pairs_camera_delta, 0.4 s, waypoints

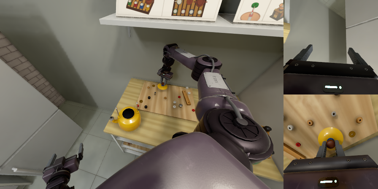R 186 -98 820, 0 67 75, -75 -49 44, 25. L -382 295 492, -43 -26 87, -89 26 -36, 110. Base. Head -35 48. Camera 648, 0 -67 -74

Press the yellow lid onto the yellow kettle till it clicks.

R: position x=-67 y=+5 z=-19 rotation rx=-0.2 ry=-17.0 rz=-19.0 grip=-25 | L: position x=+0 y=-1 z=+1 | base forward=+0 left=+0 turn_left=+0.0 | head pan=+0.1 tilt=+0.0
